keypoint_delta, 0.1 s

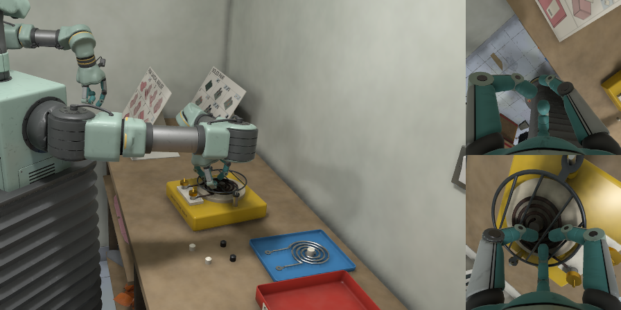R -2 664 1299, 34 93 17, -83 38 -42, 20, tips 0 -18 132, 16 9 131, -16 9 131. L -435 517 1554, 13 97 22, 95 -18 23, 10, tips 0 -1 147, 16 -9 108, -17 -9 108. Base. Camera 756, 3 40 92, 100 -8 0

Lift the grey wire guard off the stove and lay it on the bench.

R500505499496501499504497503t500503499i496498498m505498498 L500500500t500500500i500500500m500500500 B500500500
